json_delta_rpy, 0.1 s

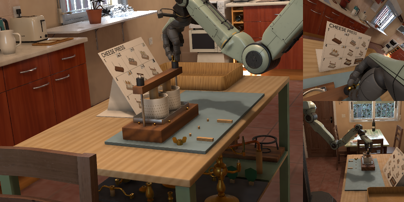R 687 -257 247, 1 0 -100, 61 -79 0, 11, tips 11 38 148, 29 60 147, 10 77 152, -13 51 67. Base. Camera 87 1520 574, 36 -90 -25, -93 -35 -8

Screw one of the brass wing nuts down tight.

{"arm": {"grip": 0.28, "thumb": {"thumb_x": 2.2, "thumb_y": -2.0, "thumb_z": 0.5}, "index": {"index_x": 0.2, "index_y": 8.0, "index_z": 0.5}, "middle": {"middle_x": -0.6, "middle_y": 2.3, "middle_z": -0.7}, "ring": {"ring_x": 0.0, "ring_y": -0.2, "ring_z": 2.0}}, "base": {"forward": -0.1, "left": 0.0, "turn_left": -0.1}}
